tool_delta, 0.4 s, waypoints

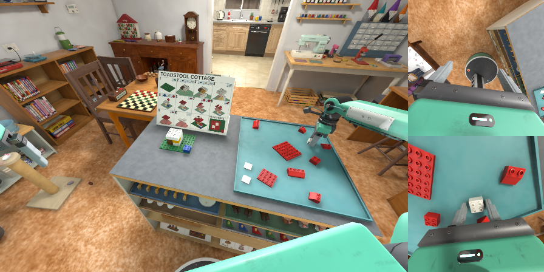R 554 534 535, -1 100 1, 54 0 84, 46. L -449 295 188, 0 100 -1, 81 1 58, 110. Base. Camera 560, 0 68 73, 100 0 0

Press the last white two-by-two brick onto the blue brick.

R500500502499500501460 L500499500500500500500 B500500500
